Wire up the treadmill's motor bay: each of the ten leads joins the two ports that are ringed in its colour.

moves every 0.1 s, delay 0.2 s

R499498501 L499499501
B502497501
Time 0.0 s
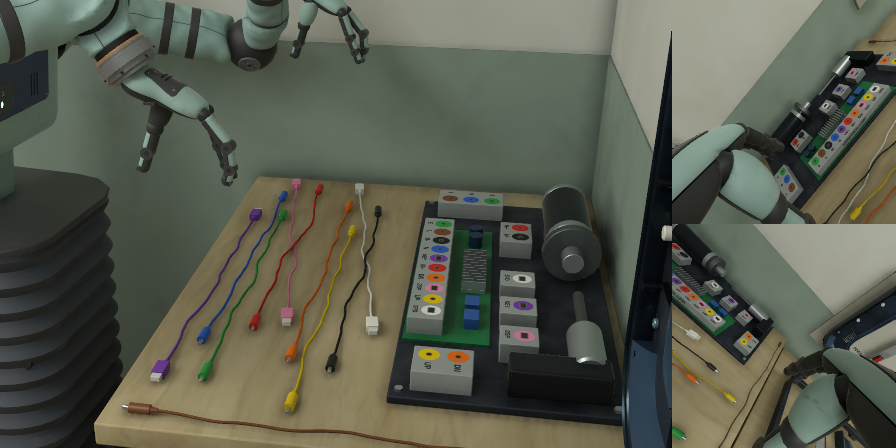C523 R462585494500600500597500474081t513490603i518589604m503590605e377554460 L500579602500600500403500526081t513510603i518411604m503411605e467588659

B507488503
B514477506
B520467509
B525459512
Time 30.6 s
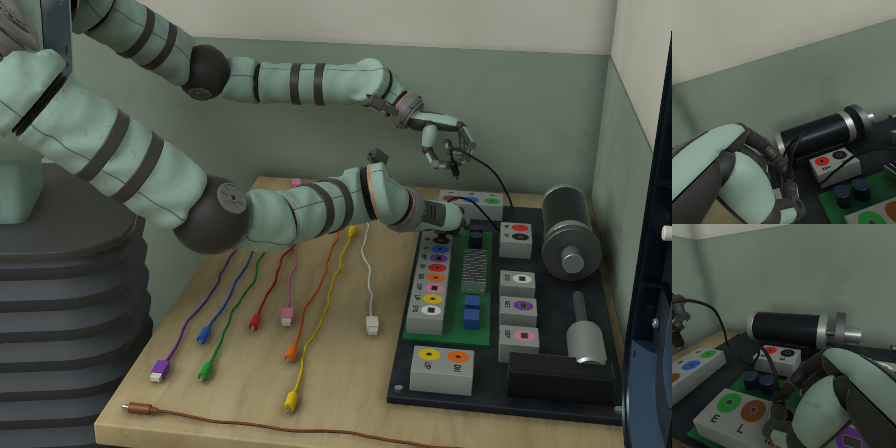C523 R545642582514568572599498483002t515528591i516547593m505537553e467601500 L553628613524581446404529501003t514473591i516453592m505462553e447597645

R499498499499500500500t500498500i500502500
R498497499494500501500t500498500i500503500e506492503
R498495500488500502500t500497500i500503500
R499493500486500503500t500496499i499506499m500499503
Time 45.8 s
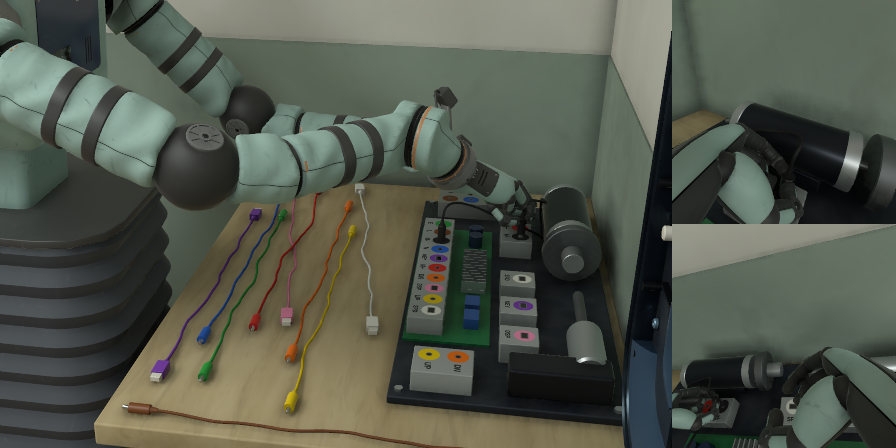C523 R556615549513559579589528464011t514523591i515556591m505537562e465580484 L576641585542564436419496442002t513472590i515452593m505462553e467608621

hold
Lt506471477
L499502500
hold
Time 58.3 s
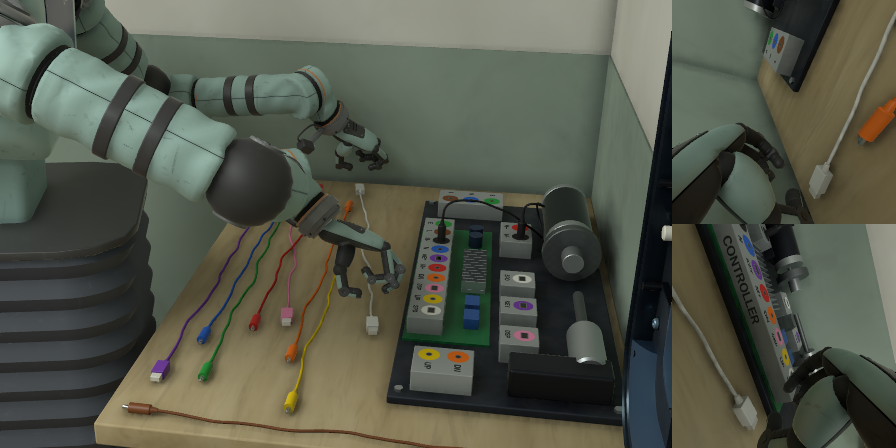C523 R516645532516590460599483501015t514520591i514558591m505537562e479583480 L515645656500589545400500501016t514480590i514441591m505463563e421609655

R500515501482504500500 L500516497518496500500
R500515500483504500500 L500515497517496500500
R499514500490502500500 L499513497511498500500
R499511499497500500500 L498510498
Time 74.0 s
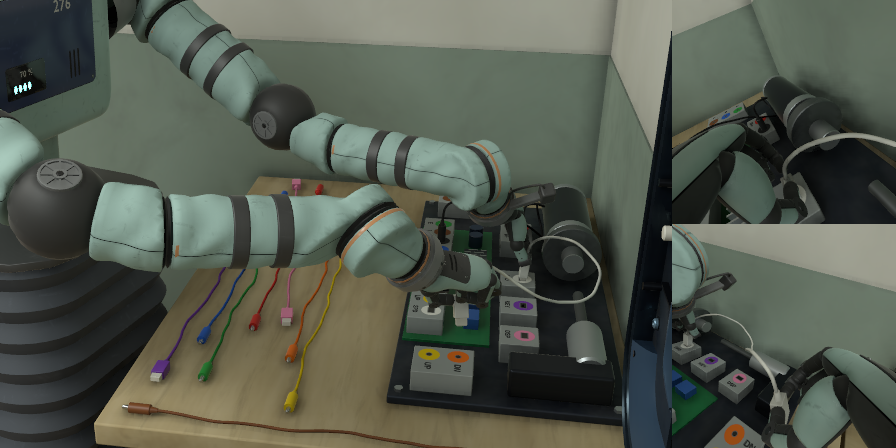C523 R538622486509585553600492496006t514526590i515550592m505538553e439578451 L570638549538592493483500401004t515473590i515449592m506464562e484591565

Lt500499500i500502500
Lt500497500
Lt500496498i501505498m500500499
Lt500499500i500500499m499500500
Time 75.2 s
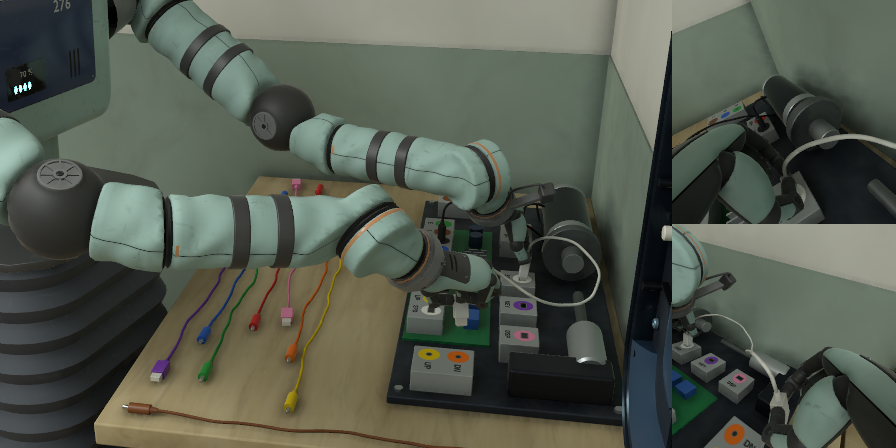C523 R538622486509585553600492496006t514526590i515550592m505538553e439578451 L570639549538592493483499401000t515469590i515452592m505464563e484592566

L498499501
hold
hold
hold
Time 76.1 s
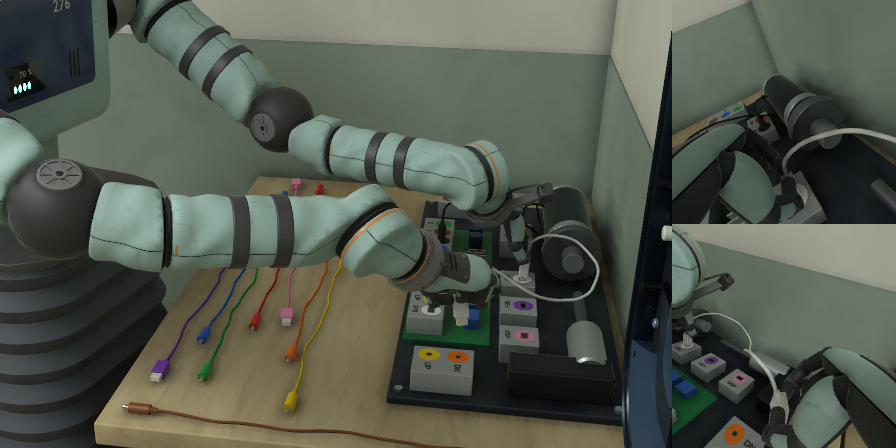C523 R538622486509585553600492496006t514526590i516550592m505538553e439578451 L570639549538592493483500401000t515469590i515452592m505464563e483593566

L497500501
L497500502
L497502502
L498504501
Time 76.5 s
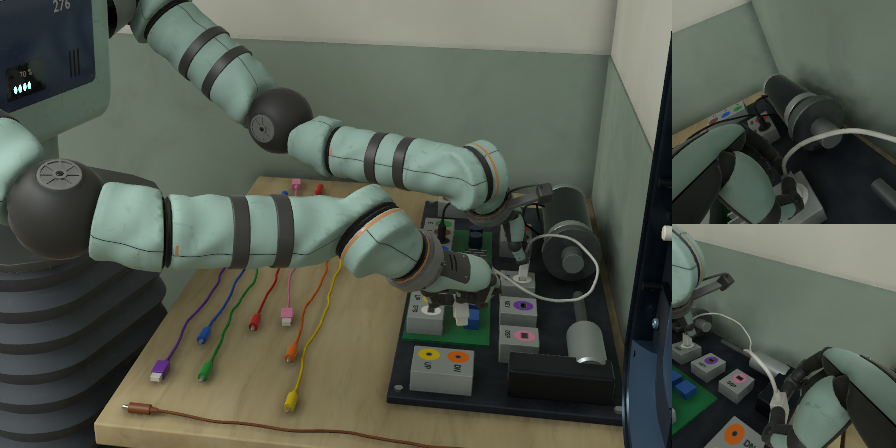C523 R538622486509585553600492496006t514526590i516550592m505538553e439578451 L569639549538592493483500401000t515469590i515452592m505464563e483593566

L499506501
L499508501
L499510501t500499500i500502500m500500499
L500510501t500495498i500505498m500500498
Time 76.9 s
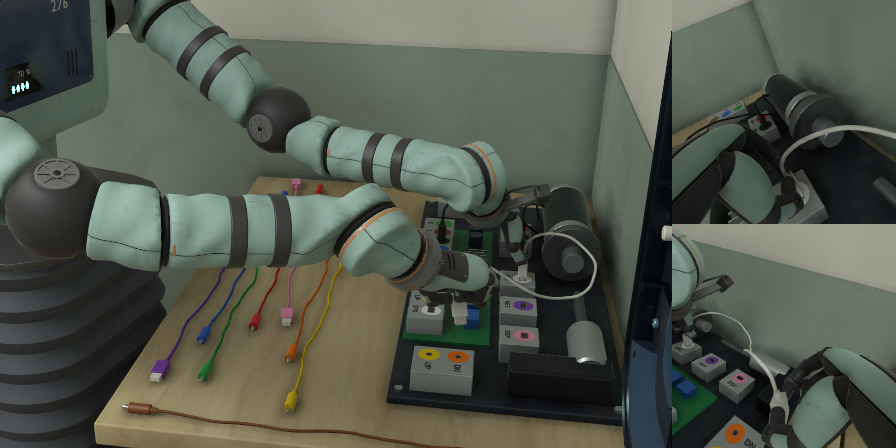C523 R538622486509585553600491496006t514526590i516550592m505538553e439578451 L569639549539592493483500401000t515469589i516452590m505464563e483593566

L500510502t501491496i502509496m500500497
Lt501486493i502512494m500500497
Lt501485492i502513493m500500497
L500506501t501486493m500500497
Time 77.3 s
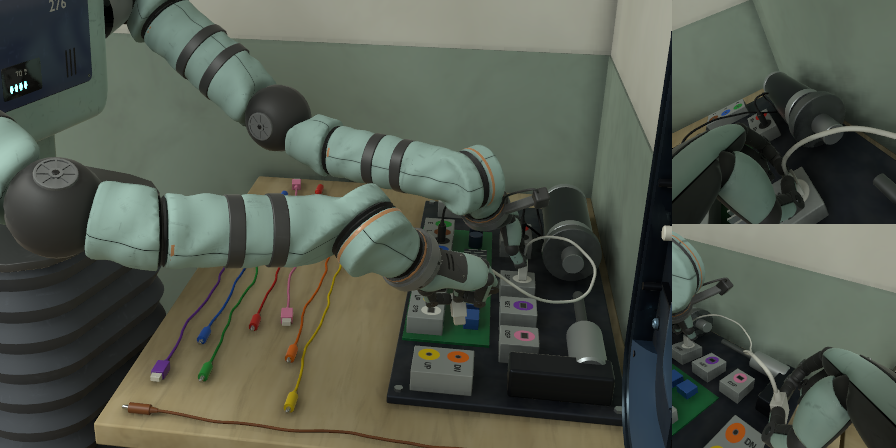C523 R538622486509585553600491496006t514526590i516550592m505538553e439578452 L569641549539592493483500401000t516469589i518453590m506464560e483593566

Li501513493
Li501512494m500500497
hold
Lt502487494m500500497
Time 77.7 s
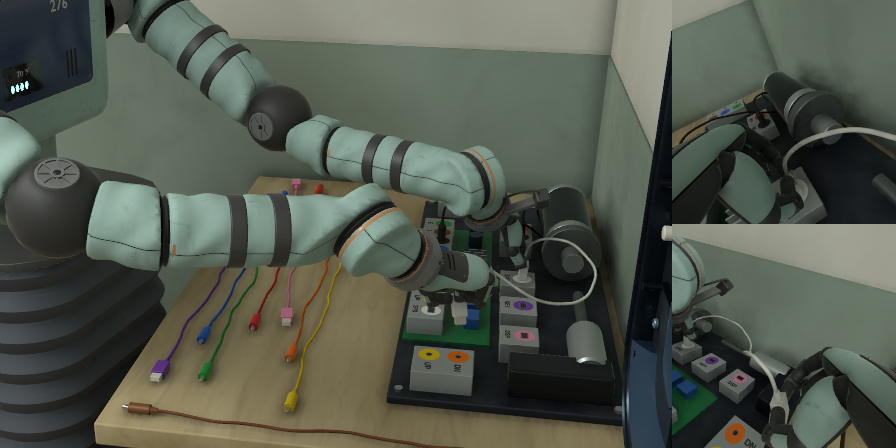C523 R538622486509585553600491496006t514526590i516550592m505538553e439578452 L569641549539592493483500401000t515468589i517453590m506464556e484593566

L499504501t501489495i501510495m500500499
L499499500500500500500t499497498i499504498m500500503
L499497500t499506502i499495501m500500505
Lt500510503i499491502
L491490501t499511503i498490502
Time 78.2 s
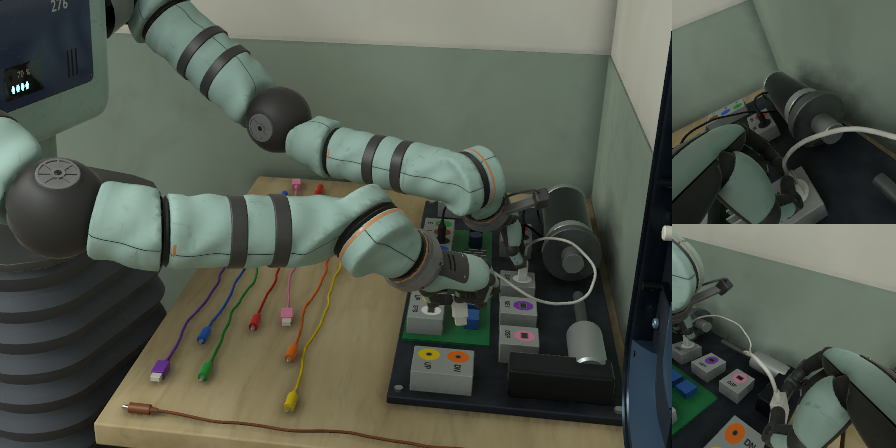C523 R538622486509585553600492496006t514526590i516550592m505538553e439578452 L569641549539592493483500401000t515468589i516453590m506464556e483594566

L476478504t499510502m500500504
L467469507501503500500t500503499i500498500e475531509
Rt502508497 L466465508503508501500t500499499e481526515
L472464506505512503500i500501500e487517511
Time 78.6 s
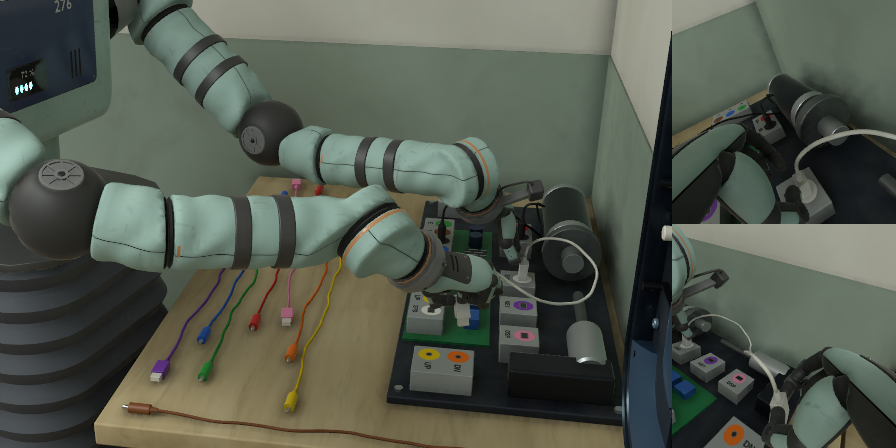C523 R538622486509585553600492496006t514526590i516550592m505538553e439578451 L563635550539592493483499402013t514479592i514443592m506464561e475603568

L480463504507514504500e493508504
L488470502506511503500e498503501
L494485501503505501500
L498495500
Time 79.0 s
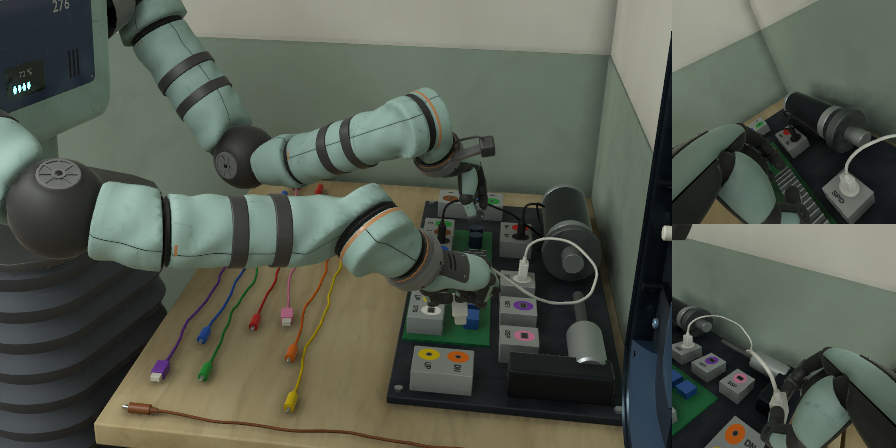C523 R538622486509585552600492496006t515526590i516550592m505538553e439578451 L552619552534594493465506406011t514478591i514444592m506464562e470609571

L499498500500500500500
hold
B498503502
B493510508
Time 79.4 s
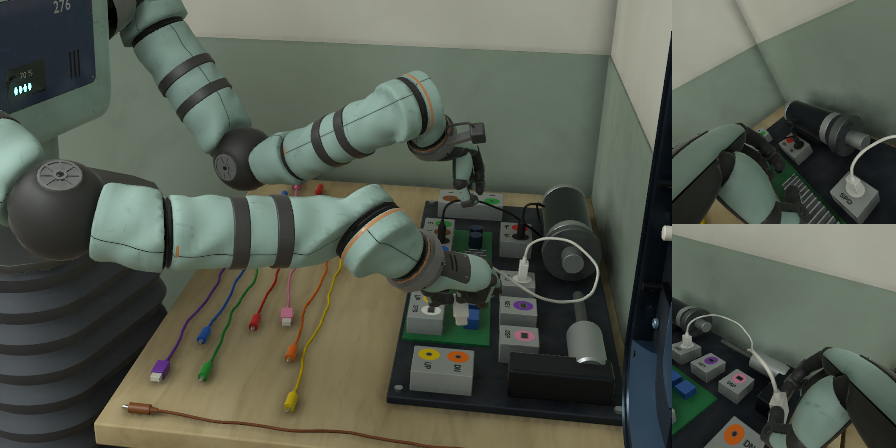C523 R538622486509585553600492496006t515526590i516550592m505538553e439578451 L552618552534594493463507407011t514478591i514444592m506464562e470609571

B485521517
B477532526
B471540532
B467545537
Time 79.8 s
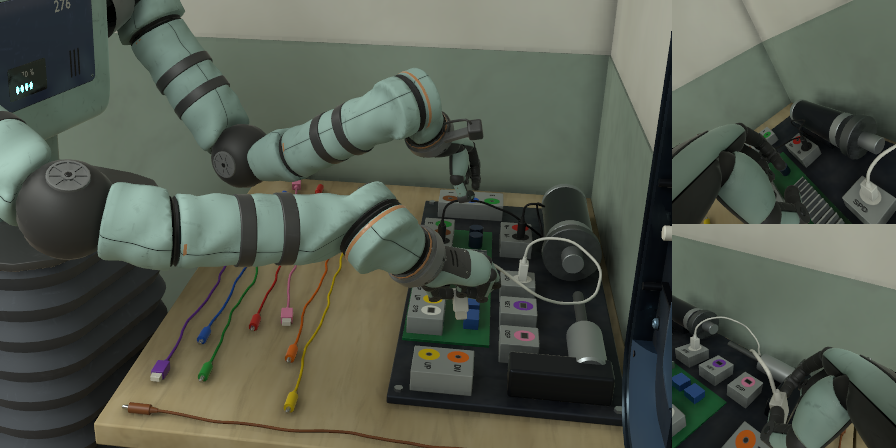C523 R539623497507584554600492500006t515526590i516550592m505538553e441578463 L550618564534594495466508406011t514478591i514444592m506464562e467609585

B464548540
B464549540
B466546538
B469541534
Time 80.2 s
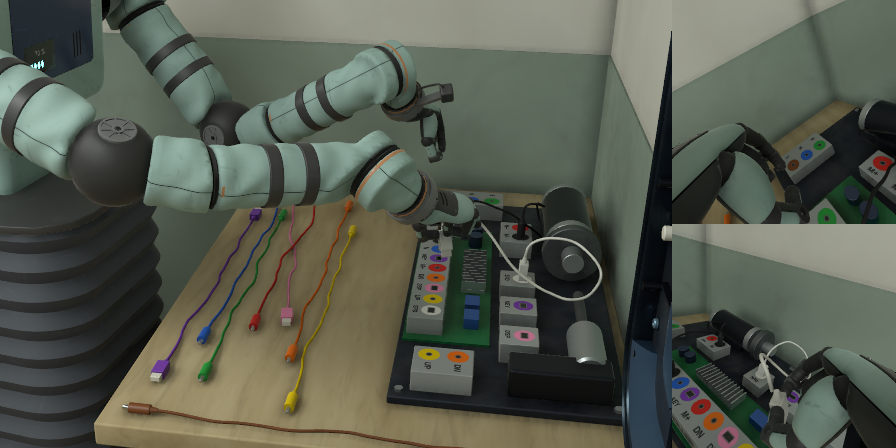C523 R538622541501585553599492511006t515526590i516550592m505538553e445578494 L541618608534594498477506403011t514478591i514444592m506464562e456609618

B475534528
L499498497 B482525520
B490514511
hold
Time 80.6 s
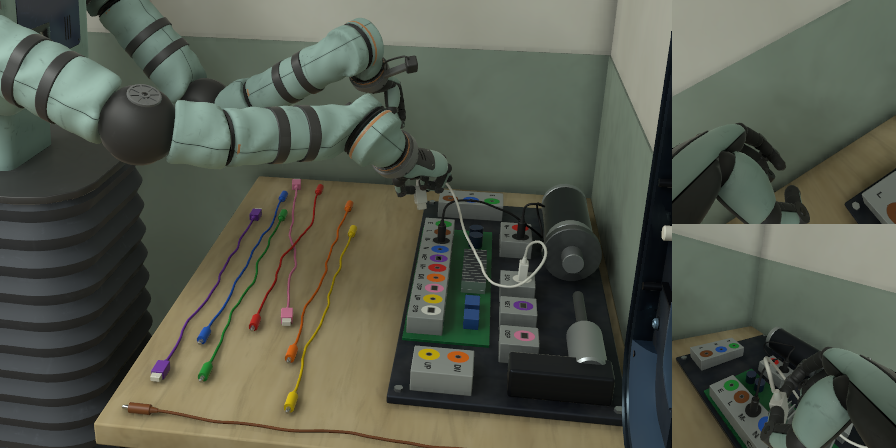C523 R533622576496585553597492521006t515526590i516550592m505538553e445579518 L530618643534594501487506401011t514478591i514444592m506464562e446609641

hold
hold
hold
hold
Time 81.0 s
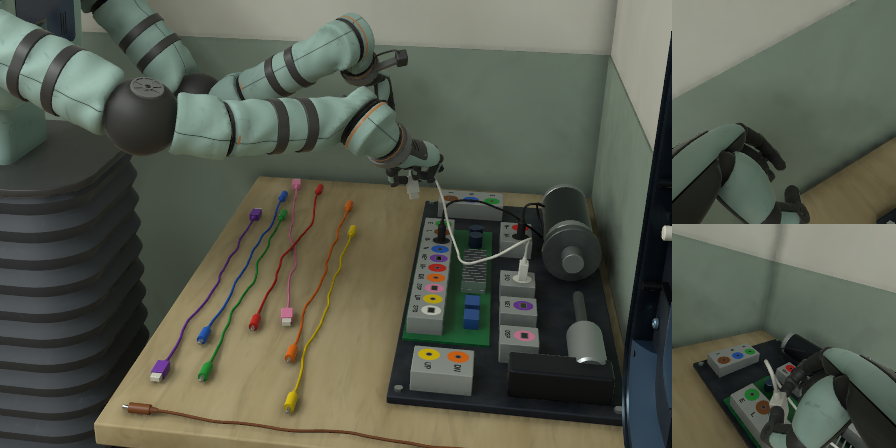C523 R533622578495584553597492522006t515526590i516550592m505538553e445579519 L529618645534594502488507401011t514478591i514444592m506464562e445609643

hold
hold
hold
hold
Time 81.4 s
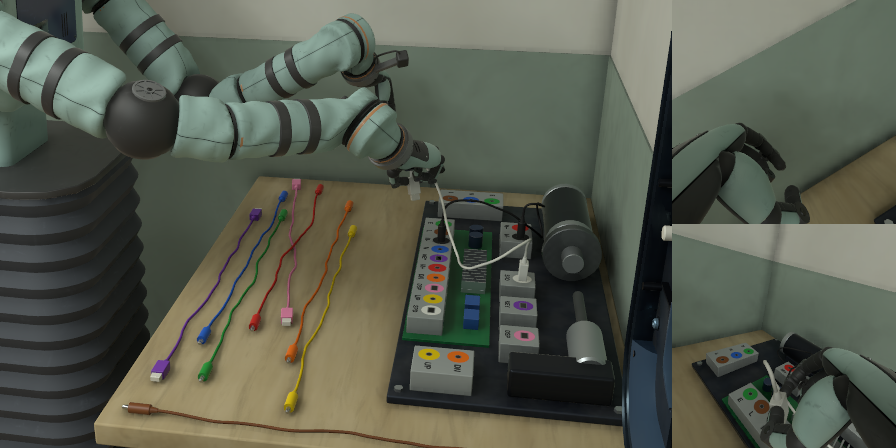C523 R532622579496585553597492522006t515526590i516550592m505538553e445578519 L528618646534594502488507401011t514478591i514444592m506464562e445609643

hold
hold
hold
R498486499501508499500
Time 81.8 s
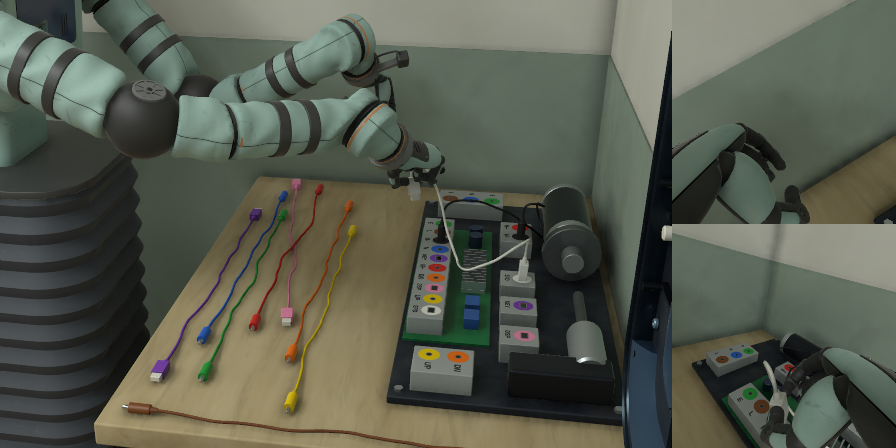C523 R533622578495585553597492522006t515526590i516550592m505538553e445578519 L529618646534594502488507401011t514478591i514444592m506464562e445609643

R497476497502515498500
R496479495503517498500t501509495i501491495
R497487494504518498500t501511495i501490494
R497493492505518498500t501513494i502488493
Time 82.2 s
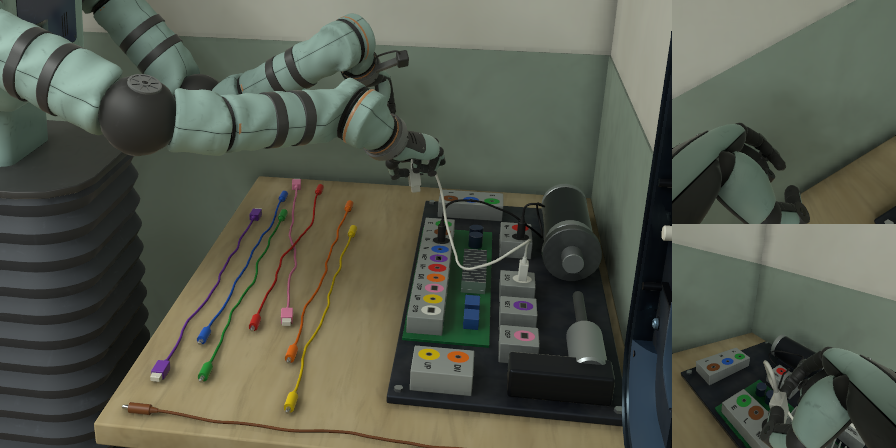C523 R532616578505584555599489507006t515526590i516550592m505538553e444574512 L528618646534594502488507401011t514478591i514444592m506464562e445609643

R498496490504518498500t501511494i502490494
R498498488504518498500t500509496i501492496
R498499486504518498500t501510495i502491495
R498499484503518498500t501512494i502489494
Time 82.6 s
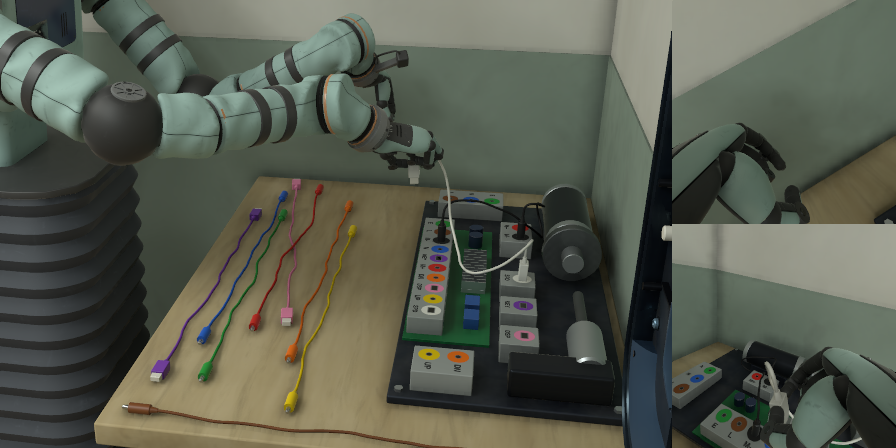C523 R532614573522580556597487480006t515525590i515550592m505538553e440580508 L528618646534594502488507401011t514478591i514444592m506464562e445609643

R498498483503518498500t501514493i503487492
R499498482503518498500t501516492i503486491
R499499481503518497500t502518490i504484489e493514503 L499498500500501500500
R499499481504518497500i504483489e494513504 L498497498498507500500
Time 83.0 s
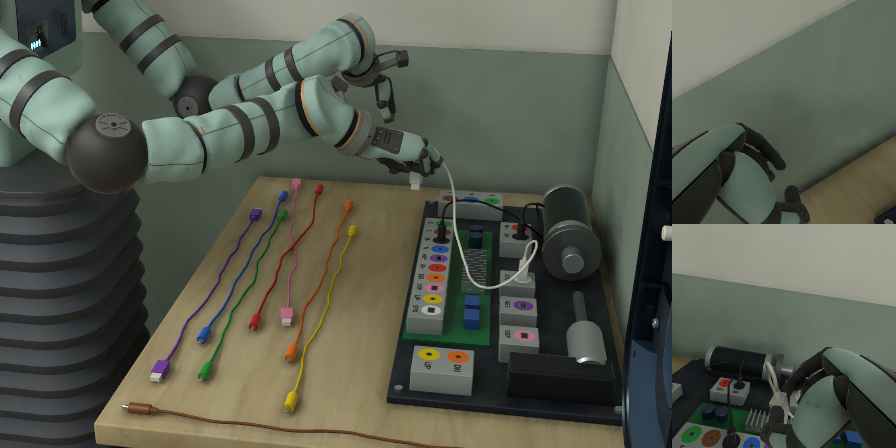C523 R533614566539576552588486454006t515526590i515550592m505538553e436588508 L528618646534594502488507401011t514478591i514444592m506464562e445609643

R499499481504518498500e494513506 L497497495496514500500
R498499480503518498500e495512507 L497499490495517500500
R498499480503518498500 L496501484495517500500
R499499480503518498500 L495504478495517500500
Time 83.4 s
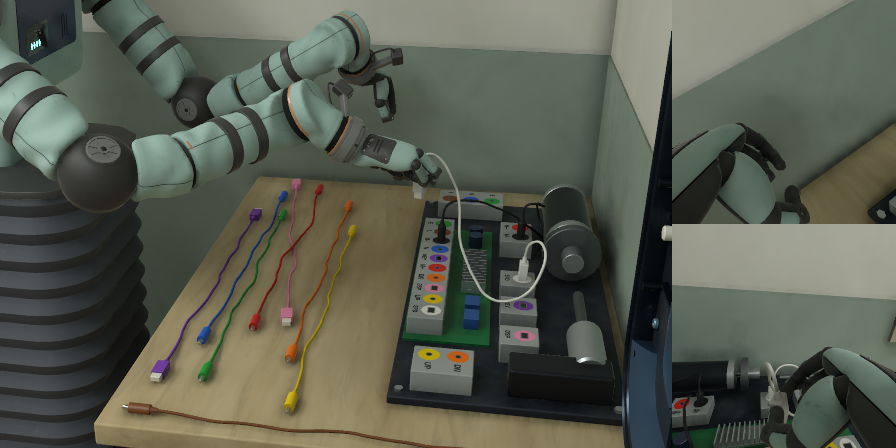C523 R533614557555572543571487431006t515525591i515550592m505538553e432593510 L528617644534594494474503403011t514478591i514444592m506464562e443611646

R500499479503518498500 L495506473495517500500e496505510
R500499480503518498500 L494508469495517500500e500503516
R500499481503518498500 L494508466495517500500e504500519
R499499482503518498500 L493509463495517501500e508497522
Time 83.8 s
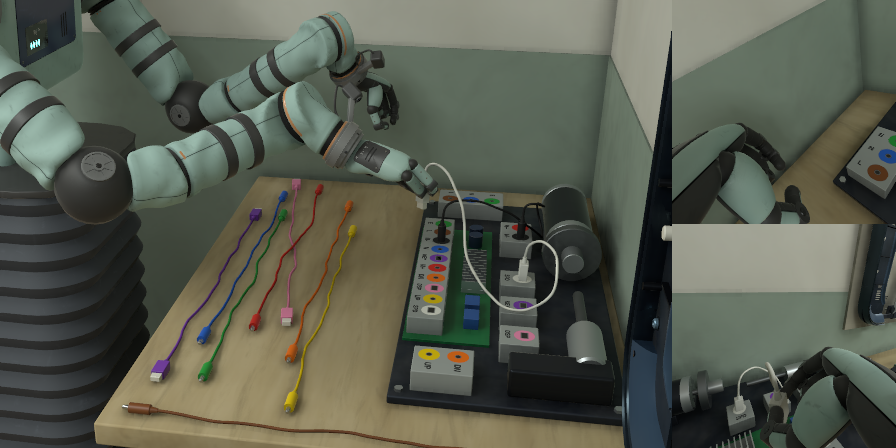C523 R534613547567568530550489414006t515525591i515550592m505538553e431598514 L526620633530593479450497413011t514478591i514444592m506464562e441614651

R499500482503518497500 L492509461494517501500e511493522
R500503482503518498500 L492508461494517501500e509493513
R500507484503518498500t501519489e502508525 L493506460494517501500e507494503
R500514485503518498500e501510530 L493505459495517500500e506495498
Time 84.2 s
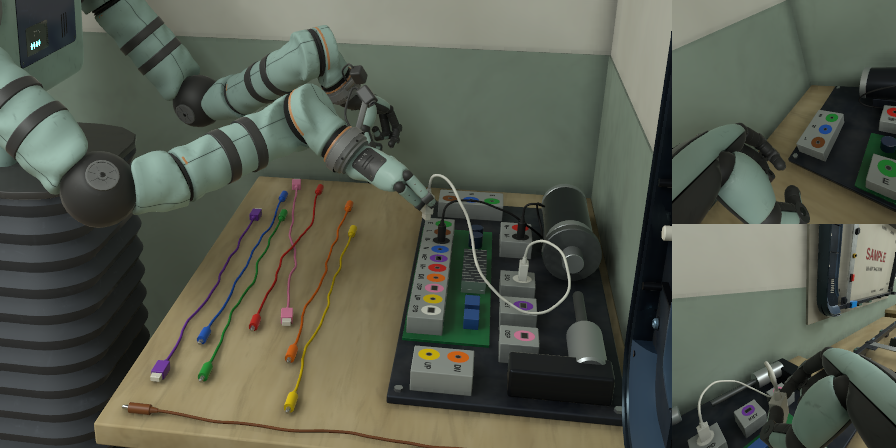C523 R534614538575565514525493403006t516525591i515550592m505538553e432600520 L523624616523591466430491429011t514478591i514444592m506464562e444612658

R499519486503518498500e503506529 L493504460495517500500e506495496
R499521489503518498500 L494501462494517500500e507494496
R499524490502517498500 L494499464494517500500e508493496
R499532490501511498500 L495501468495517501500
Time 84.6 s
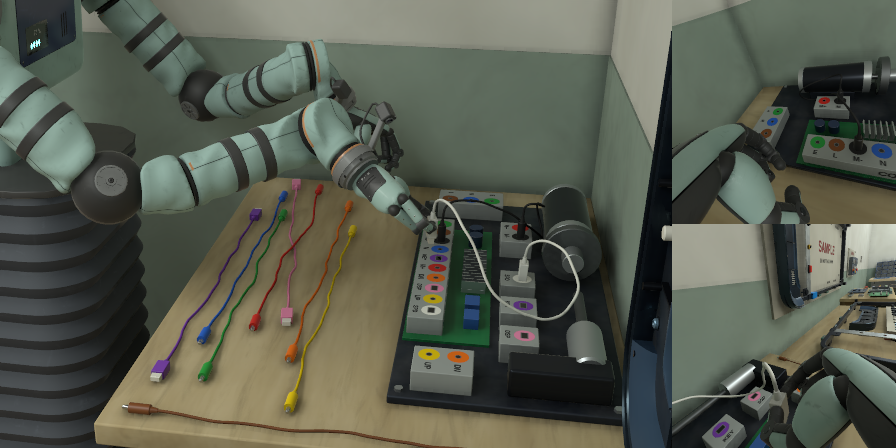C523 R535621531578563497497498400006t515526591i515550592m505538553e432603531 L520627597512589455415486450011t514478591i514444592m506464562e447610657

R499538491501505499500e503499514 L496505471495517500500
R499525494e501500511 L496515475494517500500
Re501500505 L497525480494517500500
Rt500517490i503485490 L498533488495516500500
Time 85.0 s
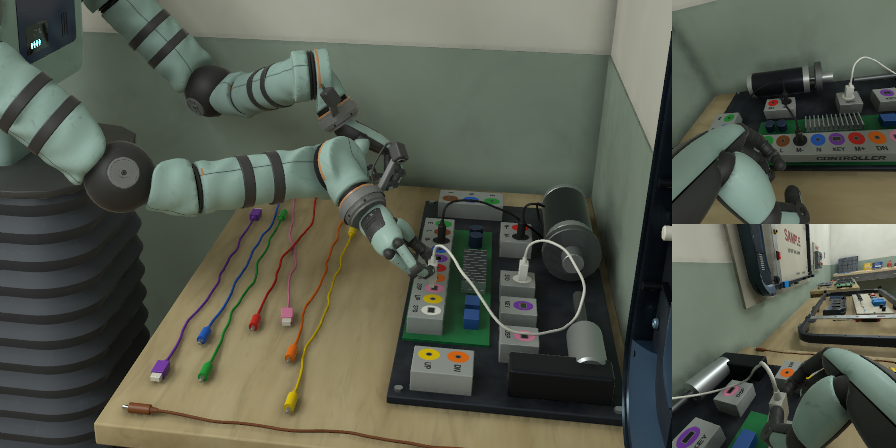C523 R535636526578561487483500401006t515526591i515550592m505538553e434603537 L518630583499585447405483475011t514478591i514444592m506464562e449608656

Rt500513493i503489493m500500499 L499535493495515500500
Rt499508496i501492496 L500522497497509500500
Rt500508496
Ri496493496 L500500501
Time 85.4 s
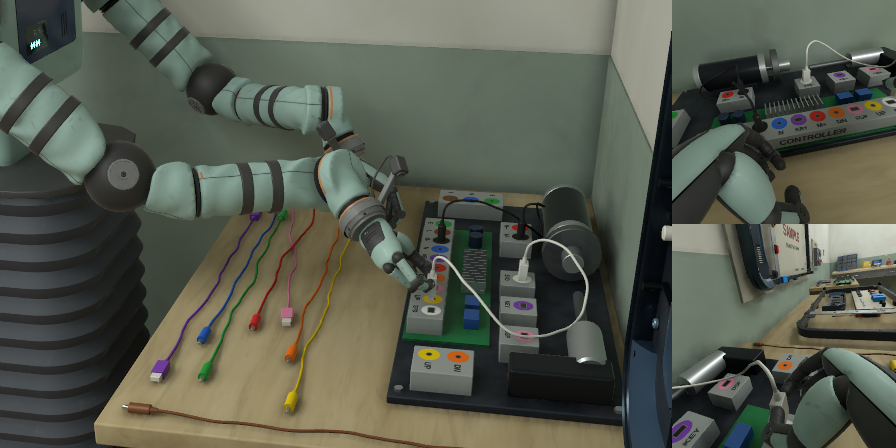C523 R535636526578561487484500401005t514526590i520549592m505538552e433603537 L517644578486581443402481498011t514478591i514444592m506464562e449608657

Rt502508496m500500501
hold
L499498500
R499498501
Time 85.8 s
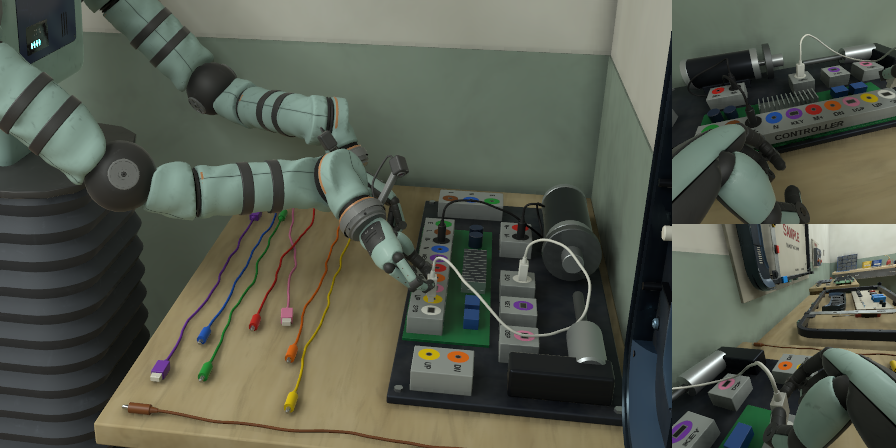C523 R535636526578561487484500401005t513526590i515550592m505538552e433603537 L517645578485581443402481499011t514478591i514444592m506464562e449608657

hold
hold
hold
hold
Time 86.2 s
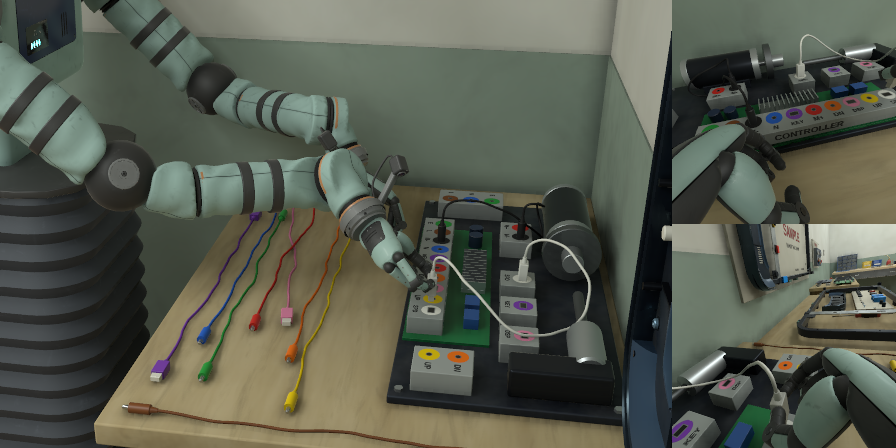C523 R535636526578561487484500401006t514526590i515550592m505538553e433603537 L517645578485581443402481499011t514478591i514444592m506464562e449608657

hold
R499486500
R499474500
R498470500
R498471500
R499481500
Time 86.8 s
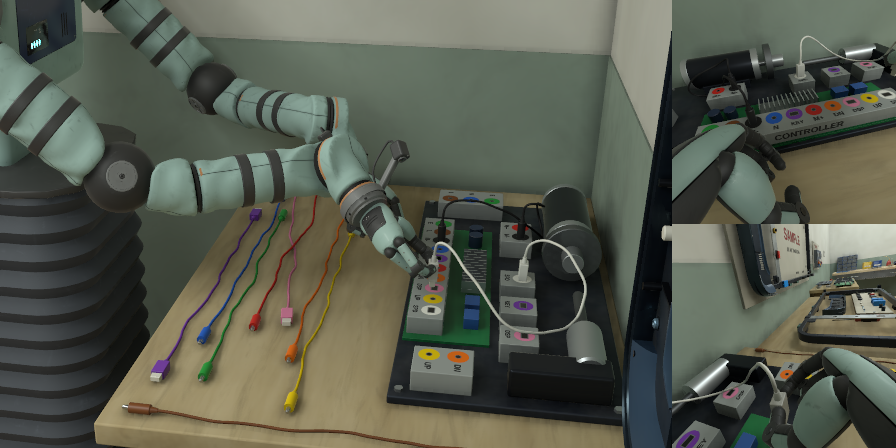C523 R535628526578561487484500401006t514526590i515550592m505538553e433603537 L517645578485581443402481499011t514478591i514444592m506464562e449608657

hold
hold
hold
hold
